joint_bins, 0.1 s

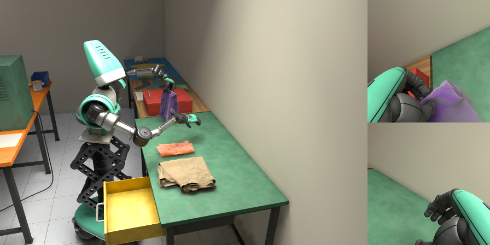R joints 65 9 -69 73 31 -32 45, 616 167 917, 23 46 -86, 80 41 43, 40, tips 15 19 125, 21 74 125, 4 74 125, -12 75 122, -28 77 109. L joints 73 92 -50 123 65 -87 63, 442 415 1076, 2 1 -100, -83 -56 -2, 0, tips 16 -45 121, 19 -61 126, 2 -60 126, -12 -53 122, -28 -54 109. Torso joints 258. Base. Camera 509 -1729 1841, 2 90 -43, 100 -2 1

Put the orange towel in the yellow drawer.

129 129 132 128 139 105 122 107 128 128 128 128 128 128 128 128 128 128 128 128 128 128 128 128 128 128 128 128 128 128 0 128 128 128 128 128 128 128 128 128 128 128 128 128 128 128 129 128 128 128
